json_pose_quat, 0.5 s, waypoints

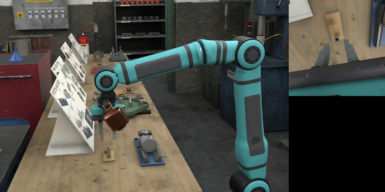R 347 534 97, 0 0 -100, -53 -85 0, 35. Base. Camera -697 1215 603, 74 -61 -27, -64 -77 -2
{"arm": {"position": [0.347, 0.534, 0.097], "rotation": [0.001, -0.962, 0.274, 0.001], "gripper": 0.035}, "base": [0.000, 0.000, 0.000]}

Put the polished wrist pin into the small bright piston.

{"arm": {"position": [0.347, 0.534, 0.056], "rotation": [0.000, -0.960, 0.278, 0.001]}}
